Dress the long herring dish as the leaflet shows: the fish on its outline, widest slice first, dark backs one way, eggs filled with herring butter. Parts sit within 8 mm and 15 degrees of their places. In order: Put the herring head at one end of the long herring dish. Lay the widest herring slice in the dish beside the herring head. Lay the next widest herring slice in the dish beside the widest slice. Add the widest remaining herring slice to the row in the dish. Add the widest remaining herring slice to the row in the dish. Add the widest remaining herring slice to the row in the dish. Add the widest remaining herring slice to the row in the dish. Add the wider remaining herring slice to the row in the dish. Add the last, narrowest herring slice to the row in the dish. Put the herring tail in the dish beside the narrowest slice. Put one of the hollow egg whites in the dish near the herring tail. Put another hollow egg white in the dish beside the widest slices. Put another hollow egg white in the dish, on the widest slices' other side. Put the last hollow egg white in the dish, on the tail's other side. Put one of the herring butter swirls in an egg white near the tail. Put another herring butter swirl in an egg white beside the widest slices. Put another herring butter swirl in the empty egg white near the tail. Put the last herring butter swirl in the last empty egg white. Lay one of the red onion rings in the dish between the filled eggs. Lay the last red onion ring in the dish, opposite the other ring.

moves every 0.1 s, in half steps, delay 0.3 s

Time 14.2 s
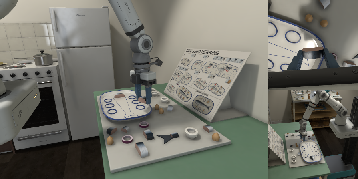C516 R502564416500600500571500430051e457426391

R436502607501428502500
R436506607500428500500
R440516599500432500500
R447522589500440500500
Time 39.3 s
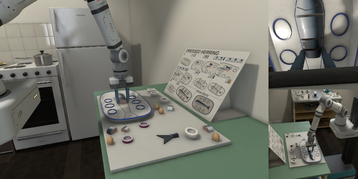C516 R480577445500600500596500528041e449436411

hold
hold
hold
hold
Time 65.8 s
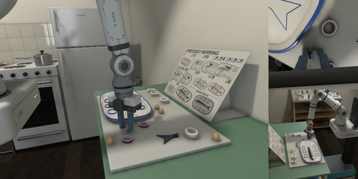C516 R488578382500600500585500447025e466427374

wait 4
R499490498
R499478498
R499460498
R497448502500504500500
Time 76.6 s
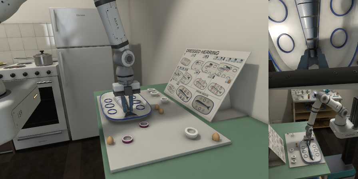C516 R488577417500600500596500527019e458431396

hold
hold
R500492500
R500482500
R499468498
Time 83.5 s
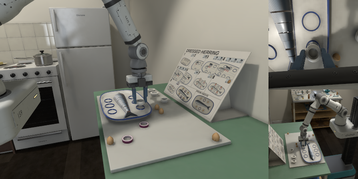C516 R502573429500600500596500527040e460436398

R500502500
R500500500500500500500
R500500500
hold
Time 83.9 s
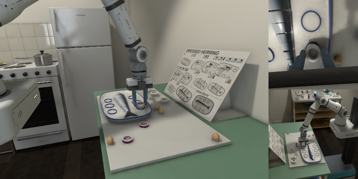C516 R502575429500600500596500527040e461436399

hold
R500492500
R499484498
R499472498
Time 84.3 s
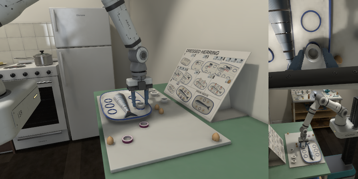C516 R502575429500600500596500527049e461437399

R503466500500502500505
R525456513500512500500
R552452528500524500500
R584470547500536500500
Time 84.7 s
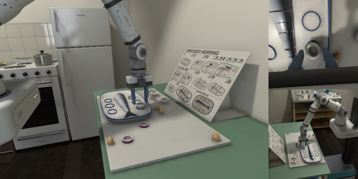C516 R502571429500600500596500527049e460435398

R604496556500546500500
R608522558501548502500
R597534551501544502500
R571532536500534500500
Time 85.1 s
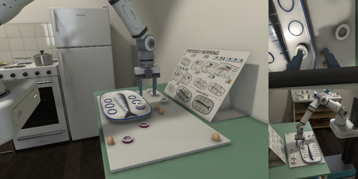C516 R514564435500600500600500508054e460435397

R547524525500522497500
R523512513500510497500
R506504505502504499500
hold
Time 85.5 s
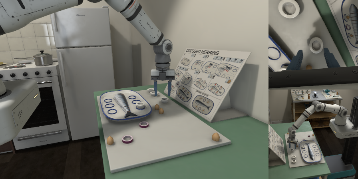C516 R533570445500600499598500479054e470456402

hold
hold
R499510498500498500500
R499522498
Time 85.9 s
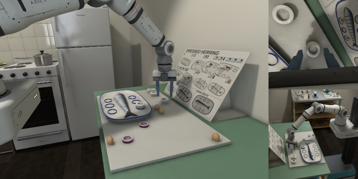C516 R533571446500600500597500477054e470457402

R499528498500498500500
R500524500500498500484
R500514500
R500508500
R500504500
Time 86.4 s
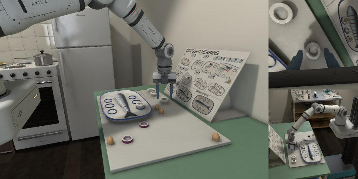C516 R533575445500600500598500479054e471460403

hold
hold
hold
hold
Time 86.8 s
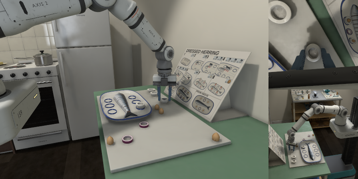C516 R533577445500600500598500479040e471461403

R500490500
R500474500
R500454500
R496442501
R475440510500492500500
R448446525500482500500
R418464538500472500500
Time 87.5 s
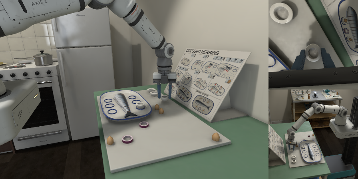C516 R533572445500600500598500479040e471458402

R398484548500464500500
R388500551498460501500
R388506551498460501500
R395516548500464500500
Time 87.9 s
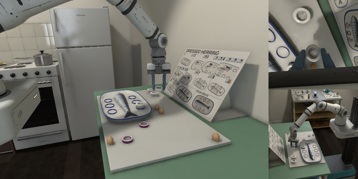C516 R522562451500600500600500493040e461444405

R409522542500468500500
R430522531500476500500
R456514521500484500500
R477506510501492502500
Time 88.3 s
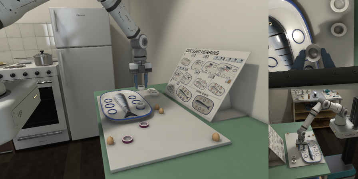C516 R502563460500600500599500517040e453440411

hold
hold
hold
R500512500
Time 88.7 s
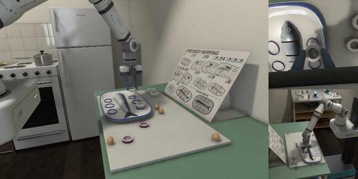C516 R492566465500600500596500529040e449440415

R502526499
R503536500
R501534502
R500526500
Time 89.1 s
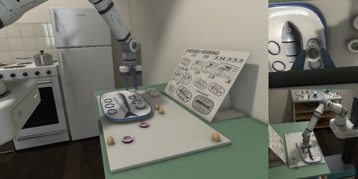C516 R492567465500600500596500530040e449440415

R499516498
R500508500
R500506500500500500509
hold
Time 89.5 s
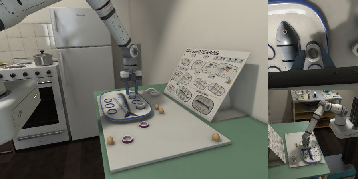C516 R492574465500600500596500530040e451445417

hold
hold
hold
hold
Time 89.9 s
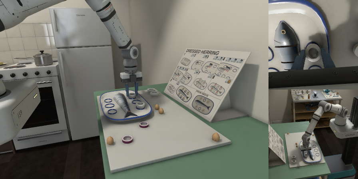C516 R492575465500600500596500530043e451446417

R500492500
R500484500
R500472500
R501464502500502500514
R515454513500508500500
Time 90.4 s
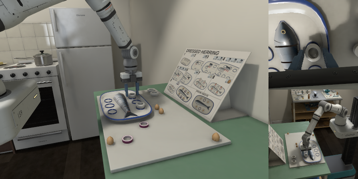C516 R492574465500600500596500530049e451446417

R535452529500514500500
R557466547500522500500
R571488559500528500500
R578508566500532500500
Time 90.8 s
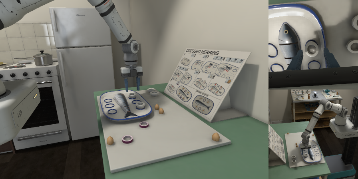C516 R495566467500600500597500525062e450442415

R580516567500532500500
R573526562500530500500
R565532556502526499500
R549530541502520499500
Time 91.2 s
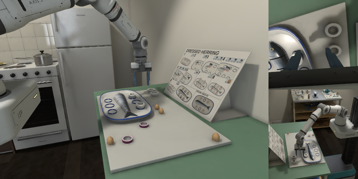C516 R508565478500600500600500507063e454453418

R531520527502512499500
R515508513502506499500
hold
R501500502
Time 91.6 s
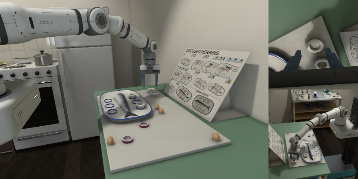C516 R520571488500600499599500489063e460485423

hold
hold
R498510501
R497520500
R497526500
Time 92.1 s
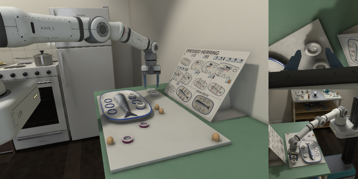C516 R521571489500600500599500488063e460488423

R498522501500500500484
R501516502
R500510500
hold
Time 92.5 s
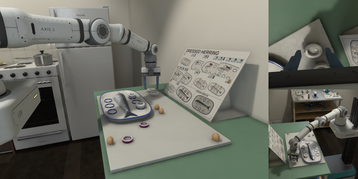C516 R521575489500600500599500488063e460490423

hold
hold
hold
R500500500
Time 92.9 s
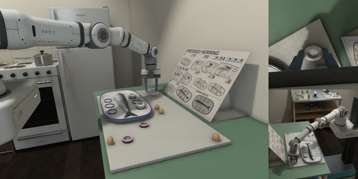C516 R521577489500600500599500488049e460493423

hold
hold
hold
R500486500
R500472500
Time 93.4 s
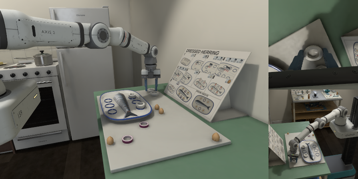C516 R521577489500600500599500488048e460493423

R500454500
R495444496500502500500
R479442489500512500500
R457446477500522500500
R431462462500536500500
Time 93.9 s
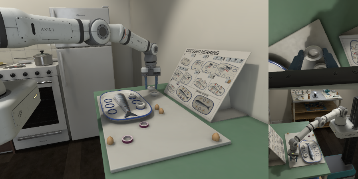C516 R521573489500600500599500488048e460489423

R411478450500548500500
R396494441498556501500
R392500439500560503500
R390502438500560503500
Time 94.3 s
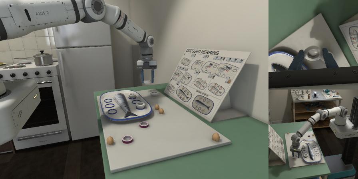C516 R511562484501600500595499470048e454457420

R391502437500560503500
R391504440498560501500
R394508440498560501500
R399516444500556503500
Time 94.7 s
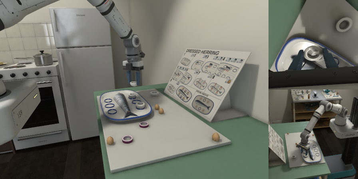C516 R492561474501600500578500438048e447441417

R407524448500550503500
R428524459500540503500
R451518472500528500500
R473510485500516500500
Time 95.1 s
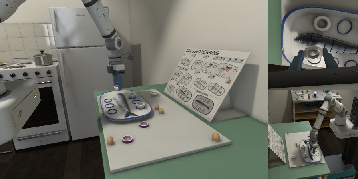C516 R469563460500600500543500410048e436428414

hold
hold
hold
hold
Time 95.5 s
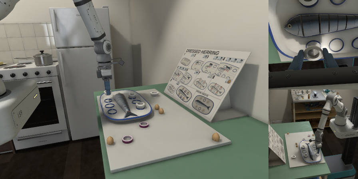C516 R460567455501600500527500404048e434427414

R500512500
R500524500
R500534500
R500532500500498500500
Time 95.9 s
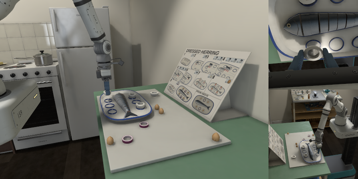C516 R460567455500600500526500403048e434427415

R500524500
R500516500
R500508500
R499504498500500500509
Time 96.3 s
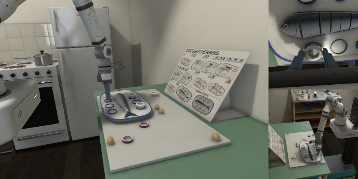C516 R460572455500600500527500404048e435431417

R499502498
hold
hold
hold
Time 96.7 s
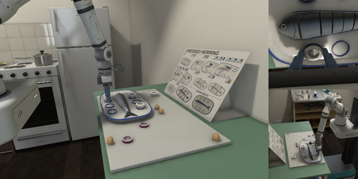C516 R460575455500600500527500404048e436433418

hold
R500492500
R500484500
R500474500
R503466500500502500496
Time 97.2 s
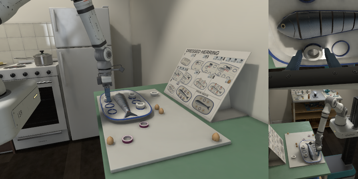C516 R460575455500600500527500404057e436432418

R525454506500506500500
R550452512500512500500
R581466521500518500500
R601486526500524500500
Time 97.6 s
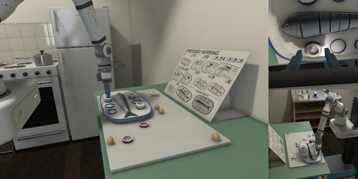C516 R460569455500600500526500403057e435429416

R612498530500526500500
R613500529500526500500
R610500529500526500500
R612500530500526500500
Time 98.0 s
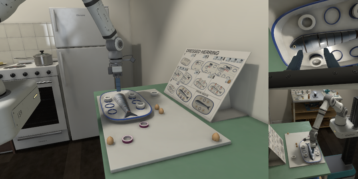C516 R480564461500600500510500401053e443432413

R612504530502526499500
R613512529502526499500
R604524526502524499500
R592532525500522500500
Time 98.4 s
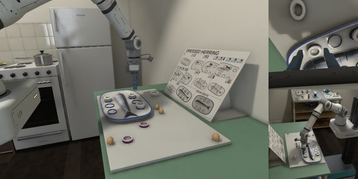C516 R500564466499600499494499400053e451441414

R567530519500516500500
R544522511500510497500
R522510506
R507502502502502499500
